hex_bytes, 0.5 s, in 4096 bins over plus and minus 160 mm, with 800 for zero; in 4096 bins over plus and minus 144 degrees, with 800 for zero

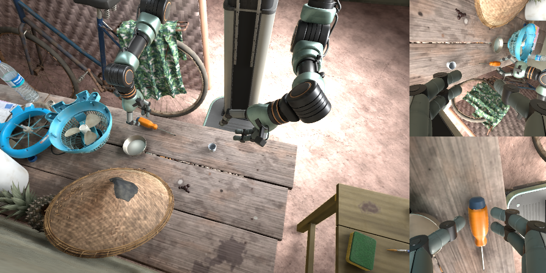R -310 754 569, 0 100 0, 45 0 89, 35, tips 0 -26 144, 12 26 146, -12 26 145. L 39 573 381, -68 71 21, -68 -71 20, 45, tips 0 32 145, 12 -31 147, -12 -30 146. Camera 1497, -6 85 53, 100 7 0

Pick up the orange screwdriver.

8018028DA800800800A6C800800800800800800800800800800800800800800800A3C800800800800800800800800800
